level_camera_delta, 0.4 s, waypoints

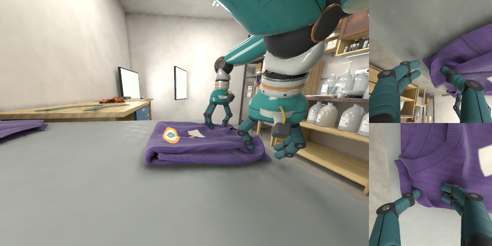R 141 134 510, -5 100 -2, -96 -5 -29, 41, tips 0 -30 145, 12 28 146, -12 29 146. L 194 128 275, 21 90 39, -88 0 48, 39, tips 0 29 145, 12 -28 146, -12 -28 147. Base. Head -46 14. Camera 161, 0 24 97, 100 0 0

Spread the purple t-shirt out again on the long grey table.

R500500500500500500459t500533488i500473492m500473492 L497501502500500500478t500490497i500508499m500508499 B500500500
